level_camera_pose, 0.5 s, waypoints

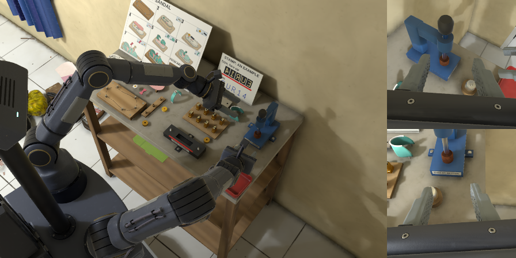R 193 1239 763, 40 57 72, 87 1 -49, 50. L 154 1154 897, 82 56 -15, -18 0 -98, 56. Base. Camera 1354, 0 82 57, 100 0 0
R548810441540557572587501451050 L539789474582556485482500402056 B500500500

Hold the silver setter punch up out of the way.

R556819456535557574591500458050 L548789475582556494493500400056
